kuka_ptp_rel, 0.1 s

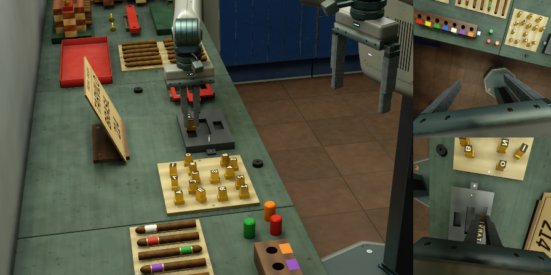R joints 96 54 -105 113 -91 79 -10, 552 -299 56, 0 0 -100, 93 -37 0, 17. L joints 120 51 -89 120 119 -101 72, 460 249 325, 0 0 -100, 0 -100 0, 128. Torso joints 703. Base. Camera 1361 1184 921, -44 -76 -48, -86 51 -3

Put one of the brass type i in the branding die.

R: PTP_REL {A1 -0.20, A2 0.21, A3 -0.09, A4 -0.08, A5 -0.21, A6 -0.17, A7 -0.25}
R: GRIP(0.1)
